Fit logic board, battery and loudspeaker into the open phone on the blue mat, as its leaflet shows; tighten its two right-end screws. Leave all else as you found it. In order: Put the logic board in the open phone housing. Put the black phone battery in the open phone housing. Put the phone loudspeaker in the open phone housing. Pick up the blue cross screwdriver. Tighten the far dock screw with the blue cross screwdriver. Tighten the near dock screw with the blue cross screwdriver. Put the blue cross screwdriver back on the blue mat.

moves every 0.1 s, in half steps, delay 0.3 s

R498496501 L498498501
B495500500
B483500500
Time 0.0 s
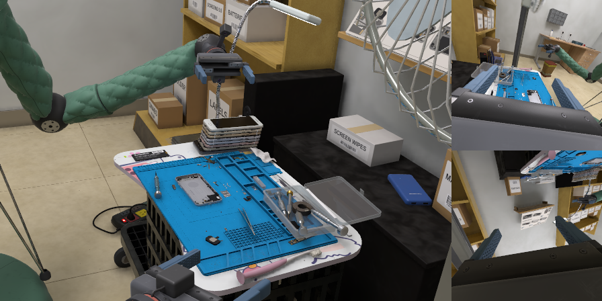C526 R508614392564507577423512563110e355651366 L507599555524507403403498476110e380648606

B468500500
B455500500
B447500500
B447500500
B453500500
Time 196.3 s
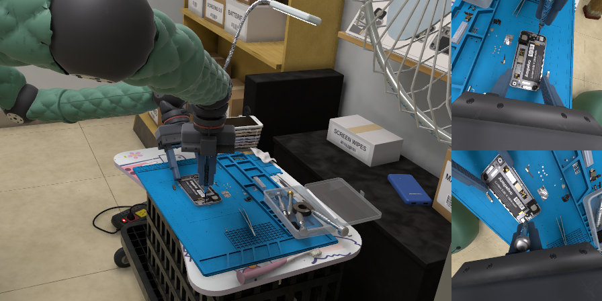C526 R497641500500600500600500503010e466533390 L488651525530574439410499455056e360642607

R499498498500552500500e501508506
R499498498500566500500
R500498500500574500500e501510506
R501498497500574500500
R501498497502576499500e501510506
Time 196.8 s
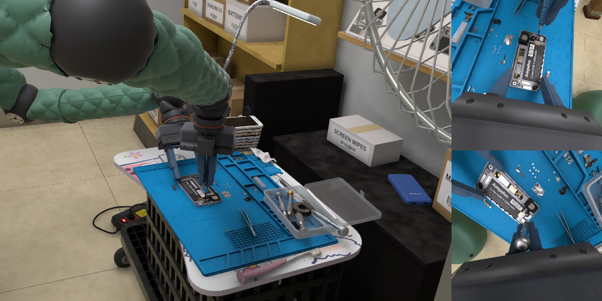C526 R497641500500600500598500480010e466533390 L488651525530574439410499455056e360642607

R501498497502576499500 Le505504497
R501500497501576502500e501512506
R498500496501574502500 Le508508498
R500498496500574500500e501510506
R500500496500576500500 Le507506496
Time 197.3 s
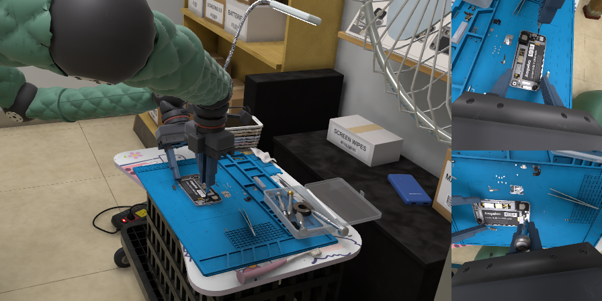C526 R498641500501600500561500421010e465533389 L488651525530574439410500455056e360641607

R500500496500576500500e501510506
R497500495500576500500
R498498496500574500500e501508506
R498500496500576500500 Le507508496
R496500497500576500500e500508500
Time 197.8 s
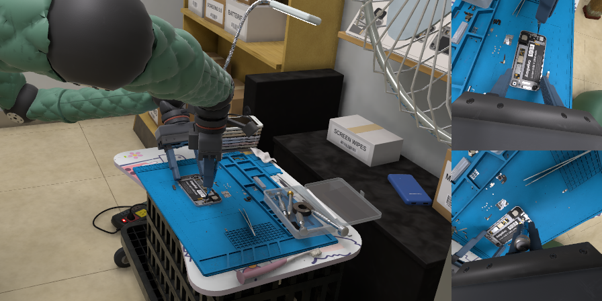C526 R498641499500600500502500400010e465534389 L488651525530574439410500455056e360642607

R496500497502574499500
R496500497500574500500e500510504
R498500496501574502500 Le502496495
R496500497501562502500
R496498497500542500500e501510506
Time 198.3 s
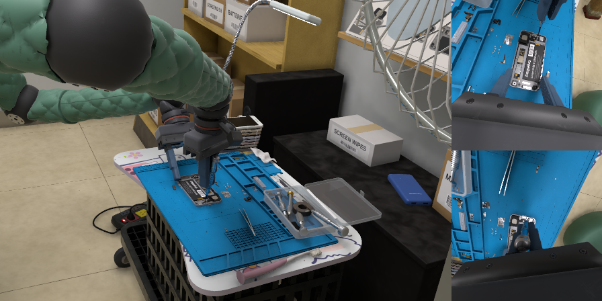C526 R498641499501600500432500427010e465535388 L488651525530574439410499455056e360643607

R499496498500522500500 Le505500497
R500492500
R500490500
R500488500
R497490499
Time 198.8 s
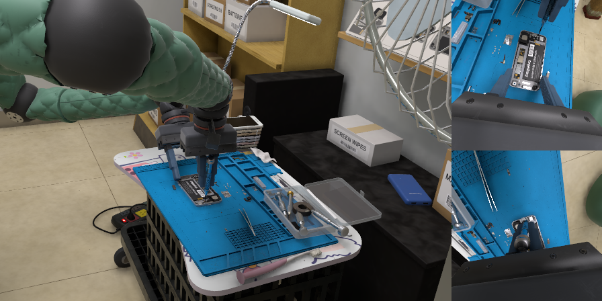C526 R498641498500600500405500467010e465535387 L488651525530574439410499455056e360641607

hold
R500496500
hold
hold
hold
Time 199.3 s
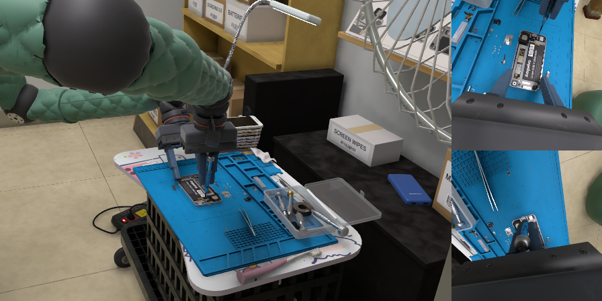C526 R497640498500600500405500467010e465535387 L488651525530574439410499455056e360642607

R499500498499476498500e502498508
R499500498499450498500
R500498500500424500500
R502496499500406500500e501506506
R503496501500394500500
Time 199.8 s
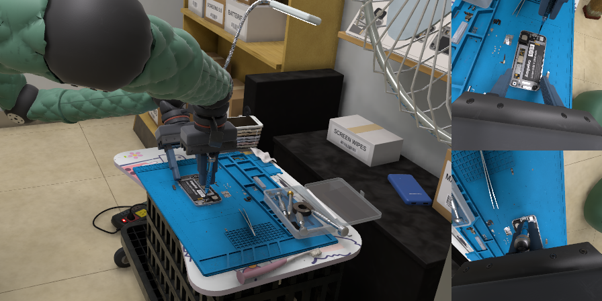C526 R498640498500600500408500461010e465534387 L488651525530574440410499455056e360642608

R501498502500392500500e503504514
R498504501500410500500
R499500503502432499500
R498502501500462500500e501510506
R499500498
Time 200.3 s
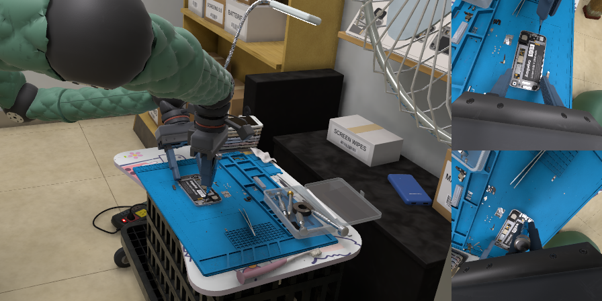C526 R498640499500600500478500402010e465534388 L488651525530574439410499455056e360641607

R499500498
hold
hold
hold
R499500498500518500500
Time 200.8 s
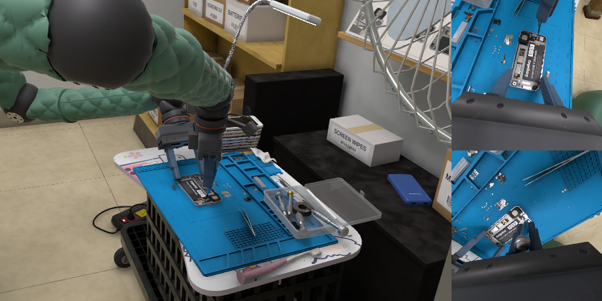C526 R498641499500600500502500400010e465534389 L488651525530574439410499455056e360641607

R498500496500538500500e501510506
R498500496500558500500 Le507506496
R498500496500574500500e500508500
R497500495500582500500
R495500496500584500500e499510503
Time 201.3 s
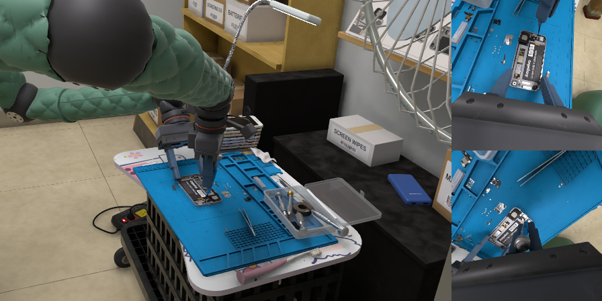C526 R498641499500600500482500402010e465534389 L488651525530574440410499455056e360641607

R495500496500586500500 Le502494495
R496500497500582500500e501512506
R496500497500568500500
R497500499500548500500
R497496499500524500500
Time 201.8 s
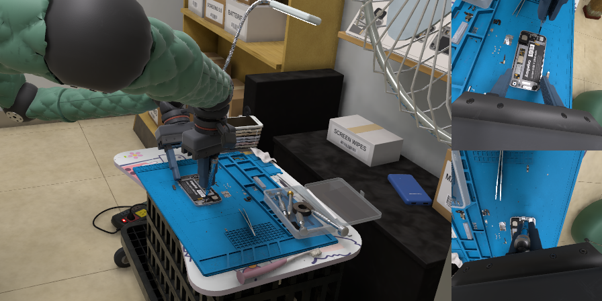C526 R498641498500600500419500441010e465535387 L488651525530574439410500455056e360641607

R500494500500508500500
R500490500
R500488500
R499490498
hold
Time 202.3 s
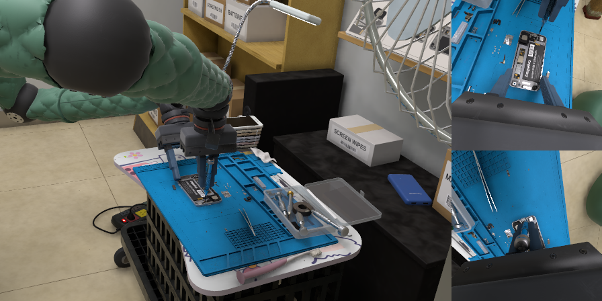C526 R497641498500600500405500467010e465536387 L488651525530574439410499455056e360642607

hold
hold
R498498501500478500500e502500508
R501500502500450500500
R501498502500424500500e501506506
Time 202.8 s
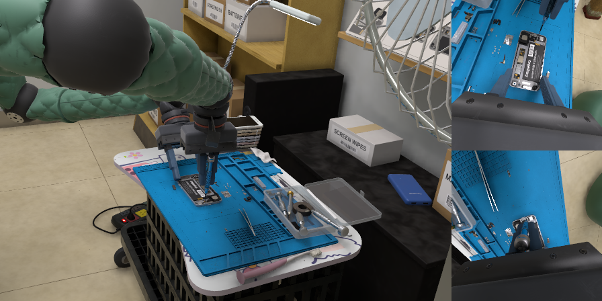C526 R498640498500600500406500467010e465535387 L488651525530574439410499455056e360641607

R501496502502404499500e502500508
R501496502502394499500
R501498502500392500500
R502500499499410498500e503508514
R500502500499432498500
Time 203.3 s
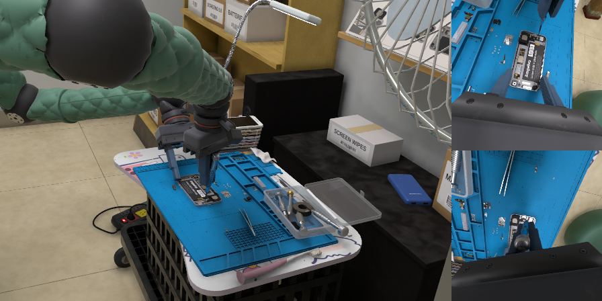C526 R498640499500600500435500424010e465534388 L488651525530574439410499455056e360642607

R498502501500464500500
R497504499
R499500498
hold
R497498499
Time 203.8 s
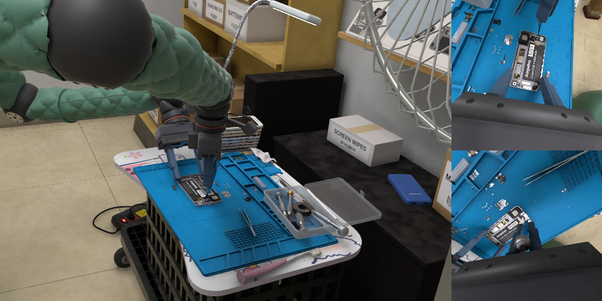C526 R498641499500600500502500400010e465534389 L488651525530574439410499455056e360641607

hold
hold
R499498498
hold
R499496498
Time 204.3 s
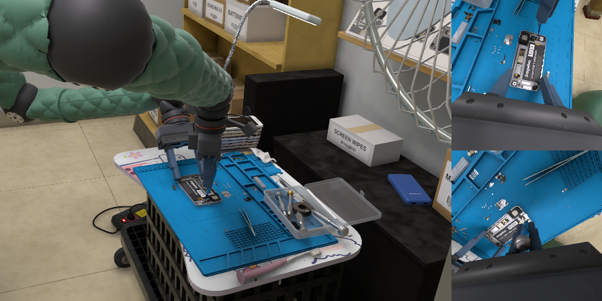C526 R498641499500600500502500400010e465534389 L488651525530574439410499455056e360641607

R499494498
hold
hold
hold
R500500500
hold
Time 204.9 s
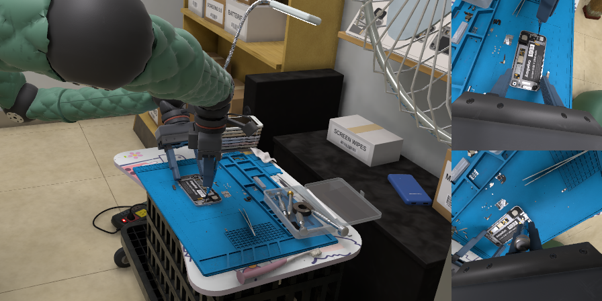C526 R498641499500600500501500400010e465534388 L488651525530574439410499455056e360641607

R499500498
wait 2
R499500498500516500500
R498500496500536500500e502504508
R498500496500560500500
R498500496500576500500
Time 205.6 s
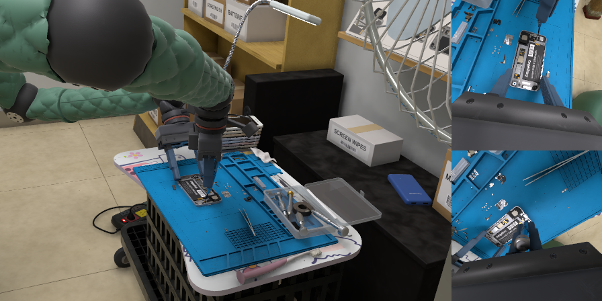C526 R498641499500600500501500400010e465535388 L488651525530574439410499455056e360641607

R495500496500582500500e500510500
R495500496500584500500 Le504500495
R496500497500586500500
R496500497500582500500
R495500496500566500500
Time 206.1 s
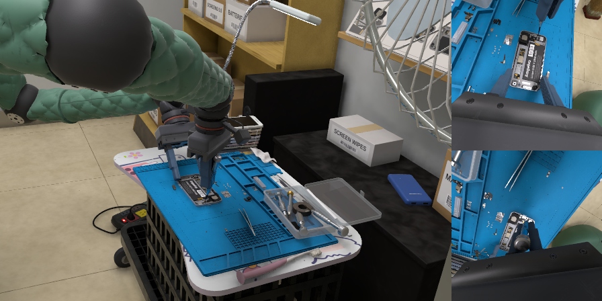C526 R498641499500600500449500414010e465535388 L488651525530574439410499455056e360643608

R496500497500546500500
R499496498500526500500
R500492500
R500490500
R498488501500500500500
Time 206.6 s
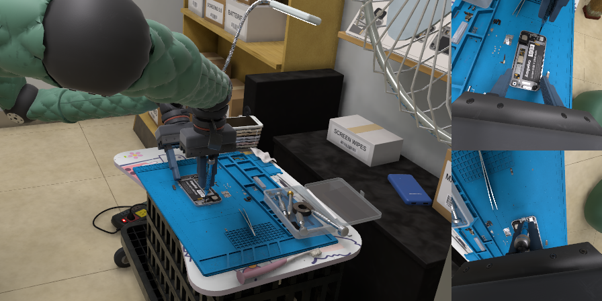C526 R497641498501600500407501464010e465536387 L488651525530574439410499455056e360642607

hold
hold
hold
R514498506500476500500e504504516
R530500513500450500500e506508528 Le504502495
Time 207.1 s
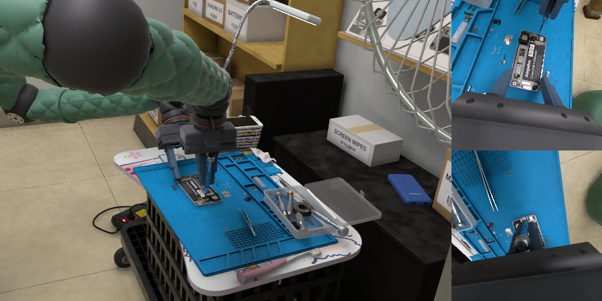C526 R497640498500600500405500468010e465535387 L488651525530574439410499455056e360642607

R523498513500424500500e505510527
R509494504500404500500e503504514 Le502494495
R500498500502396499500e502506508
R501500502500394500500
R501498502500410500500
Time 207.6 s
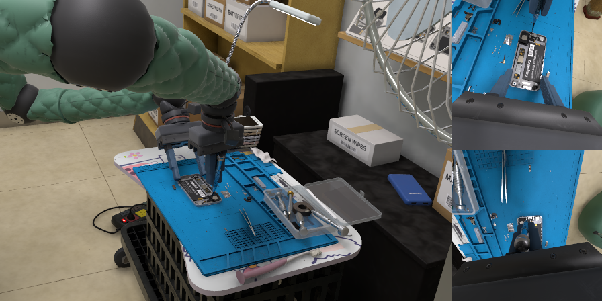C526 R502640500500600500422500437010e466535390 L488651525530574439410499455056e360641607

R499500503500432500500e502508512
R498502501500460500500
hold
R498502496
R501500497
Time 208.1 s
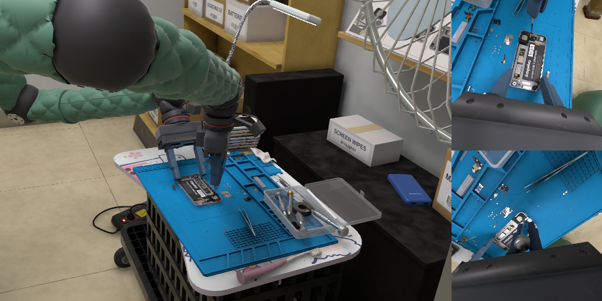C526 R502641501500600500491500400010e466535391 L488651525530574439410499455056e360642607

hold
hold
R498496501
R498494501
R500494500
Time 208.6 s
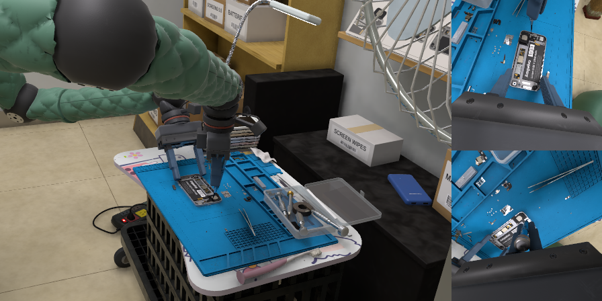C526 R502641501499600500503500400010e466535391 L488651525530574439410499455056e360642607

hold
R499498498
hold
R499500498
R499500498
hold
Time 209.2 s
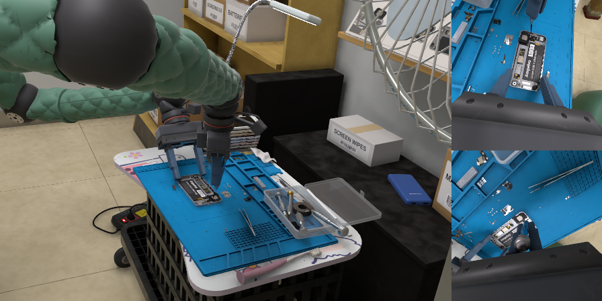C526 R502641501500600500502500400010e466535391 L488651525530574439410499455056e360642607

hold
R497500499500516500500
R499500498500538500500
R498500496500560500500e501508506
R498500496502576499500
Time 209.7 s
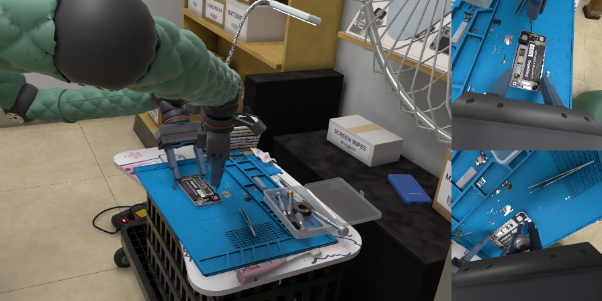C526 R502641501500600500502500400010e466535391 L488651525530574439410499455056e360642607

R495500496500582500500
R495500496500584500500e501512506
R496500497500586500500
R496500497500584500500e501510506
R496500497500568500500
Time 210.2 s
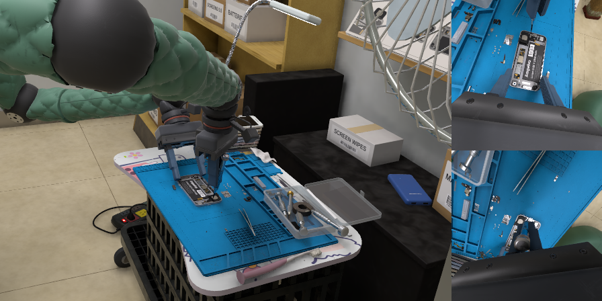C526 R502641501500600500449500414010e466536390 L488651525530574439410499455056e360642607

R498500496500548500500
R499496498500526500500
R499494498
R499490498
R499488498
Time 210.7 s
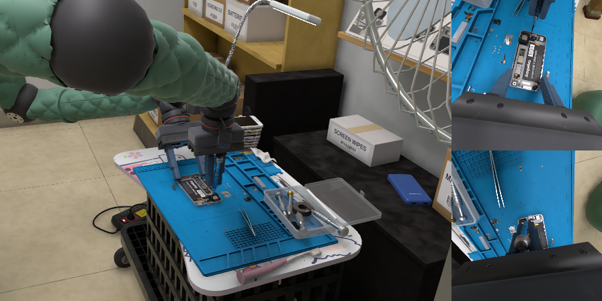C526 R501641500500600500407500463010e465537389 L488651525530574439410499455056e360642607

hold
hold
hold
R497492499 L498498501
R497484499e502498508 L498492501
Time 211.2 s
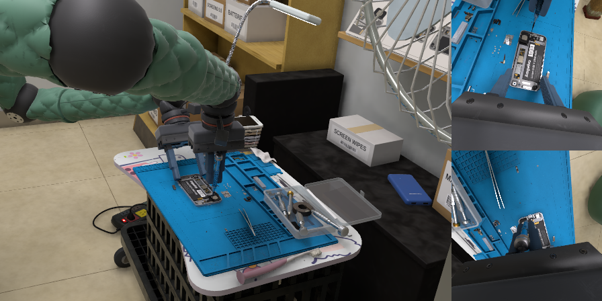C526 R502640500500600500406500467010e465536389 L488651525530574439410499455056e360642607

R497476499502498499500e501488502 L496484505
R496468500504494498500e499492494 L495474507
R488468502508486498500e497498486 L495468507
R482470505512478498500 L495462507500502500497
R474478507518470495500 L489460506500504500500
R471486509521462493500 L487458505500506500500
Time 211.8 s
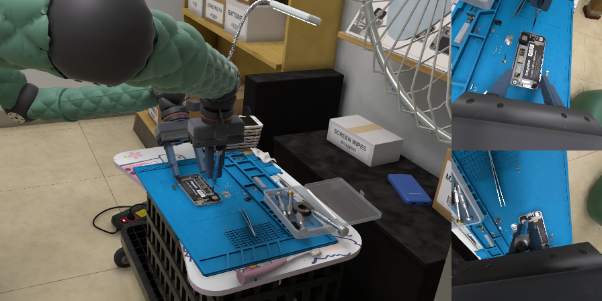C526 R501637500501600501406501465010e465533388 L487650525530574440411500455056e360642609

R468490508524458489500 L483456502500510500495
R466492509525458487500e485520456 L481452499500516500489
R464490510524458485500 L478450496500518500500
R464490510525456482500 L475448495497518499493
R464490510524458481500 L473448496497518499500
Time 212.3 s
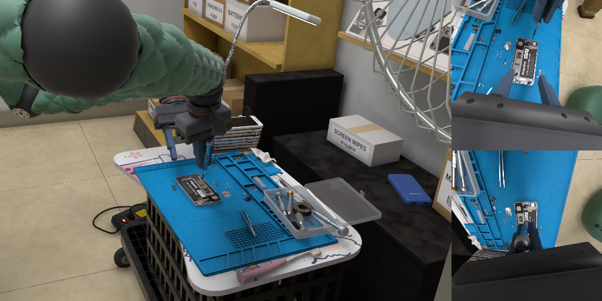C526 R494631503504598518422514439010e462534377 L484639527527574438408500460048e362639612

R464490510523460479500e485522467 L476448497497520499494
R464490510523460479500e485518467 L476450497497520499500
R464490510523460476500 L477454494496518500497
R466490509522462473500 L481464494496514500500
R466488509522464473500 L486472494497512499500
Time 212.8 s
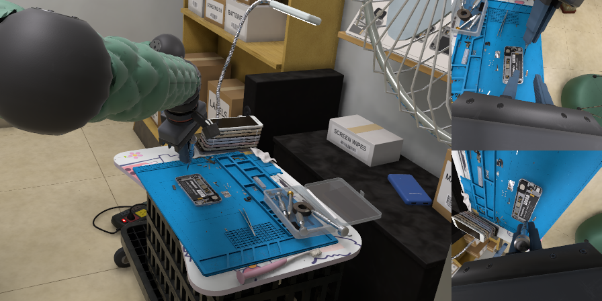C526 R485629506508591541455540420010e457538366 L478625527517573434403500476029e366634616

R468490508520468473500 L490484494
R474490507517474477500 L496496493
R480492506511482483500e494508489 L498504492
R488496502508490489500e498502496 L501508488
R492496502e501500502 L500514484
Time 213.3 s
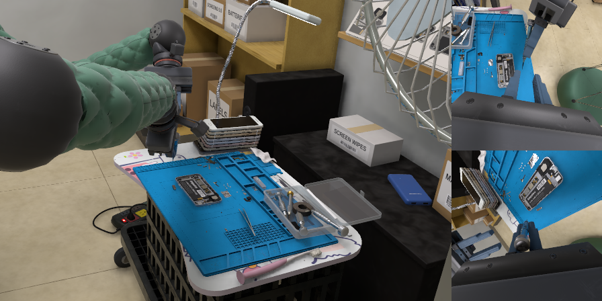C526 R477627509511578561496562422010e453544357 L474617526509571430401500488026e369631618

Re502502504 L501520477
L502524474
L503526471
L502524474
L500520475
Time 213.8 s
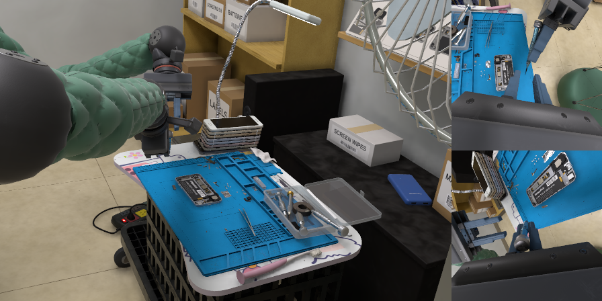C526 R474626509512573567509566426010e451545354 L474621522509571430401500488026e369633615

L500514484
L502508490
hold
hold
hold
